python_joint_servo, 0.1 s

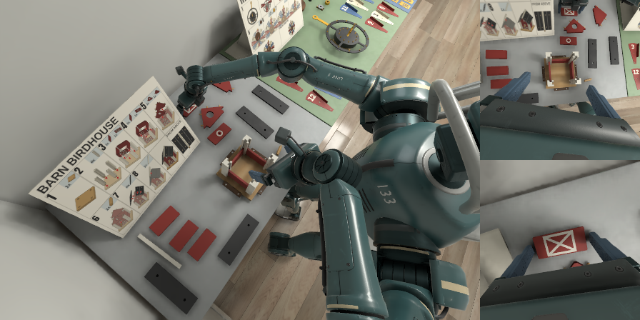R joints 88 16 -121 34 -75 59 43, 683 -266 15, 23 -10 -97, -41 -91 0, 108. L joints 137 32 -104 128 -77 57 56, 358 13 291, 39 -33 -86, -65 -76 0, 110. Torso joints 403. Base. Camera 443 249 819, -1 -38 -92, -97 -21 10
right.servo_j([1.533, 0.280, -2.119, 0.601, -1.301, 1.037, 0.754])
right.gripper.move(0.108)
left.servo_j([2.383, 0.555, -1.823, 2.232, -1.351, 1.003, 0.986])
left.gripper.move(0.110)
torso.move(0.403)
base.move(0.000, 0.000, 0.000)

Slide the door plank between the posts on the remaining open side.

right.servo_j([1.536, 0.279, -2.125, 0.609, -1.308, 1.034, 0.765])
right.gripper.move(0.068)
